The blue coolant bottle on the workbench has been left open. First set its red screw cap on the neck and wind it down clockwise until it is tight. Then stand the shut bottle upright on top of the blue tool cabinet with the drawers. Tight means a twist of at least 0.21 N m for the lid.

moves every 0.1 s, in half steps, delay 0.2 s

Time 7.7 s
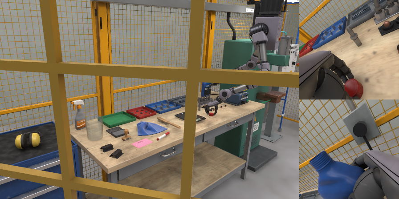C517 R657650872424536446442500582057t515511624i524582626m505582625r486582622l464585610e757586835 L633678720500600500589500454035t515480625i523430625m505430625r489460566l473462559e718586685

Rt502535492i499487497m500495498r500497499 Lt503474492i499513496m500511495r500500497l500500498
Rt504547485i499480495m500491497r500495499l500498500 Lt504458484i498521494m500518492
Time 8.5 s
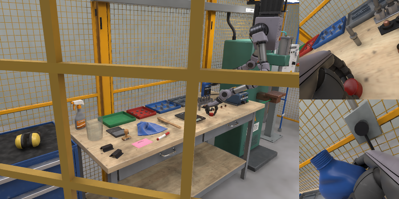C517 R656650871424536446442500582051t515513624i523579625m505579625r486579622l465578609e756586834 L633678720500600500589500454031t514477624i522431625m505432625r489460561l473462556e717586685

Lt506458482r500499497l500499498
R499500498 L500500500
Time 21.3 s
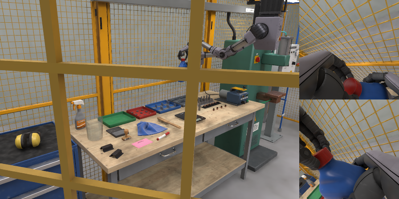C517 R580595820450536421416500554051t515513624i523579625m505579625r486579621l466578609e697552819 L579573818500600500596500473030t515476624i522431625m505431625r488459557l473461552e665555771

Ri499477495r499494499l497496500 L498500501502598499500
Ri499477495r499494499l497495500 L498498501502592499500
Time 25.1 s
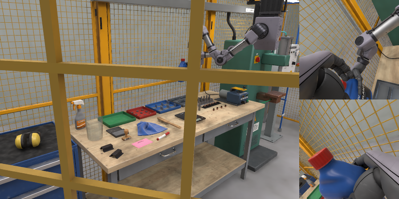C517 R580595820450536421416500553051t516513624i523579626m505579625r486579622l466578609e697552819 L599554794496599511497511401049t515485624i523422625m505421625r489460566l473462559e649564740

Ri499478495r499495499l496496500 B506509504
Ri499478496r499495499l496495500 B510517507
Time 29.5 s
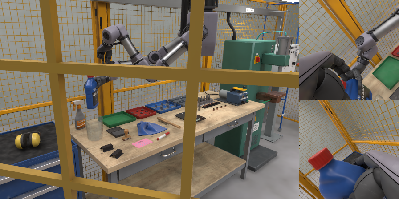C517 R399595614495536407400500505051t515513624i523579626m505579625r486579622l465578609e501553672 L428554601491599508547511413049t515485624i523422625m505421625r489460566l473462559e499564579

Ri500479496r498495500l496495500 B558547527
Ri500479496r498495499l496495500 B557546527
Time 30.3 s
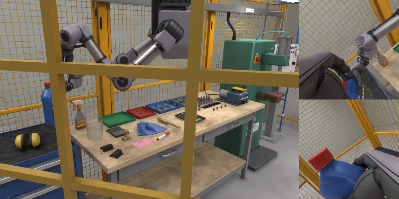C517 R358595551509536407401500490051t515513624i523579626m505579625r486580622l465578609e451552623 L389554543490599507560511421049t515485624i523422625m505421625r489460566l473462559e462564532

Ri500479496r498495499l495495500 B530524514
Ri500479496r498495500l495495500 B525519511
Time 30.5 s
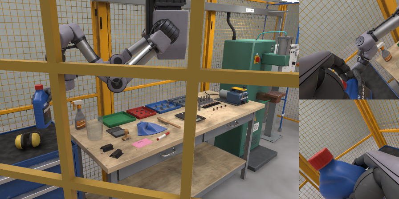C517 R352595539512536407401500487051t515513624i523579626m505580625r486580622l465578609e442553613 L383554531490599506562511422049t515485624i523422625m505421625r489460566l473462559e456564522

Ri500479496r498495500l495495500 B520515509
Rt505544485i500478496r498495500l495495501 B514511507
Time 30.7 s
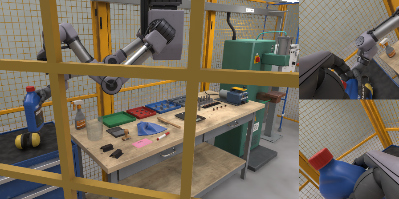C517 R347595529514536408401500485051t515513624i523579626m505579625r486579621l465578609e436553606 L378554522490599506564511424049t515485624i523422625m505421625r489460566l473462559e452564515

Ri500478496r498495499l495495501 B507506504
Ri500478496r498495499l495495500
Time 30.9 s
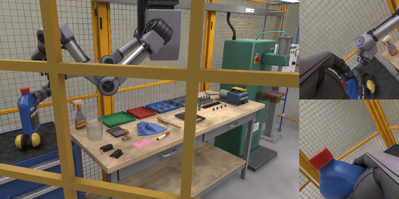C517 R344595523515536408401500484051t516513624i523579626m505579625r486579622l466578609e432553601 L375554516490599506565511425049t515485624i523422625m505421625r489460566l473462559e449564510

Ri500478496r498495499l495496500
Ri500478496r498495499l495497500
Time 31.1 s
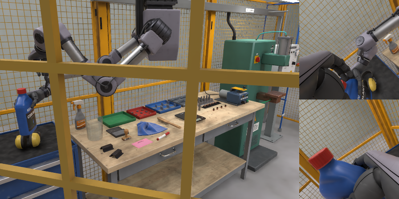C517 R343595520516536408401500483051t515513624i523579626m505579625r486579622l466578609e430553598 L374554514490599506565511425049t515485624i523422625m505421625r489460566l473462559e448564508

Ri500478496r498495500l495495500
Ri500478496r498495500l495495500
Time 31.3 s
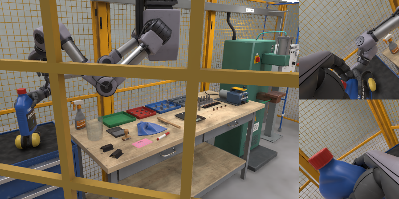C517 R343595520516536408401500483051t516513624i523579626m505579625r486579622l466577609e430553599 L374554514490599506565511425049t515485624i523422625m505421625r489460566l473462559e448564508

Ri500478495r498495500l495495500
Ri500478495r498495499l495495500
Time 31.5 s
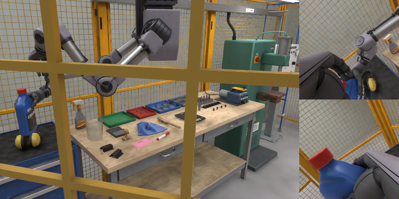C517 R343595520516536408401500483051t515513624i523579626m505579625r486579622l465578609e430553599 L374554514490599506565511425049t515485624i523422625m505421625r489460566l473462559e448564508

Ri500478496r498495499l495495500
Ri500479496r498495499l495495500
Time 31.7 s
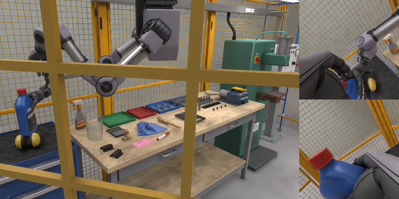C517 R343595520516536408401500483051t516513624i523579626m505579625r486579622l466577609e430553599 L374554514490599506565511425049t515485624i523422625m505421625r489460566l473462559e448564508

Ri500479496r498495499l495495501
R499498503i500478496r498495500l495495501
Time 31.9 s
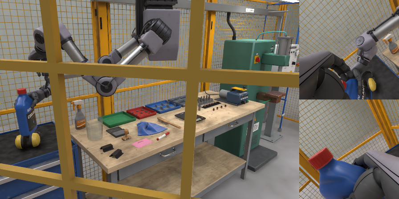C517 R343595520516536408401500483051t516513624i523579626m505579625r486579622l466577609e430553599 L374554514490599506565511425049t515485624i523422625m505421625r489460566l473462559e448564508

R504506514i500478496r498495500l495495500
R509518530500502500500i500478496r498495500l495496500
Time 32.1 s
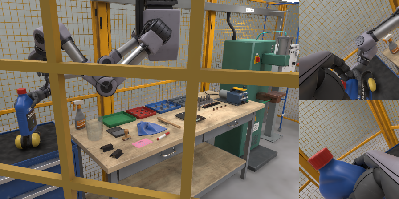C517 R343595520516536408401500483051t516513624i523579626m505579625r486579621l466577609e430553599 L374554514490599506565511425049t515485624i523422625m505421625r489460566l473462559e448564508

R520536554i500478496r498495499l495496500
R528550575500502500500i500478496r498495499l495495500
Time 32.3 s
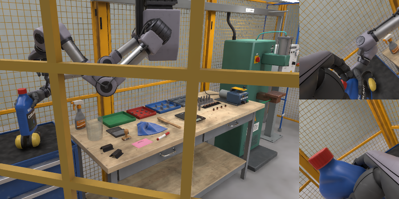C517 R343596521516536408401500483051t516513624i523579626m505579625r486579622l466577609e431554599 L374554514490599506565511425049t515485624i523422625m505421625r489460566l473462559e448564508

R532558584498504501500t504544485i500478496r498495499l495495500
R532556584498504501500i500478496r498495499l495495500
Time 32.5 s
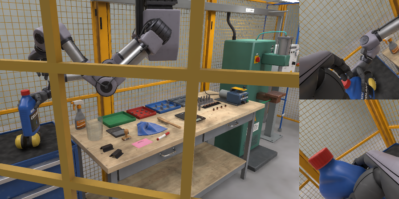C517 R345599526515536408401500484051t516513624i523579626m505579625r486579622l466578609e436561601 L374554514490599506565511425049t515485624i523422625m505421625r489460566l473462559e448564508

R532554584i500478496r498495499l495495500
R532556584500502500500i500479495r498495500l495495501
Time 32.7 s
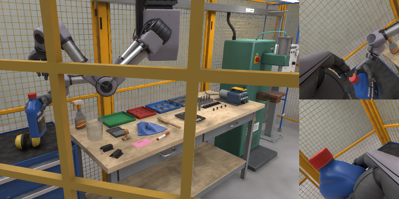C517 R349606535514536408401500485051t515513624i523579626m505579625r486579622l466577609e442568605 L374554514490599506565511425049t515485624i523422625m505421625r489460566l473462559e448564508

R531560582498504501500i500479495r498495500l495495501
R529562576i500479496r498495500l495495500
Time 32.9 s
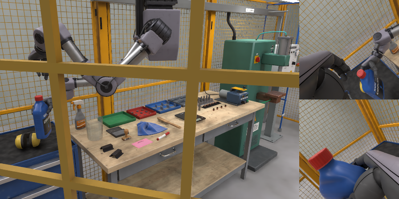C517 R352612543513536408401500486051t515513624i523579626m505579625r486579621l466578609e447574610 L374554514490599506565511425049t515485624i523422625m505421625r489460566l473462559e448564508

R522562557t505544485i500479496r498495499l495496500
R510554534500502500500i500478496r498495499l495496500
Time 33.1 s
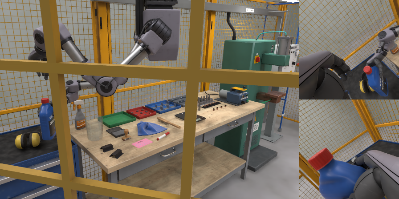C517 R356618552511536407401499487051t515513624i523579625m505579625r486579622l465578609e451578615 L374554514490599506565511425049t515485624i523422625m505421625r489460566l473462559e448564508

R503544512i500478496r498495499l495495500
R500534504i500478496r498495499l495495500
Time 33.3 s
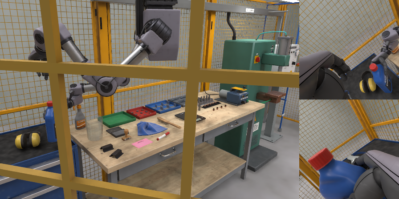C517 R359625559511536407401499488051t515513624i523579625m505579625r486579622l465578609e452580620 L374554514490599506565511425049t515485624i523422625m505421625r489460566l473462559e448564508

R498522501i500478496r498495499l495495500
R496512500i500478496r498495500l495495501
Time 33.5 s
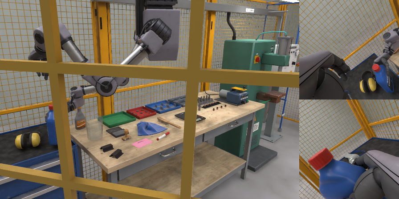C517 R359630560510536407401499489051t515513624i523579625m505579625r486579622l465578609e451580622 L374554514490599506565511425049t515485624i523422625m505421625r489460566l473462559e448564508

R497508499t506544485i500478496r498495500l495494501
R497506499i500478496r498495500l495495500
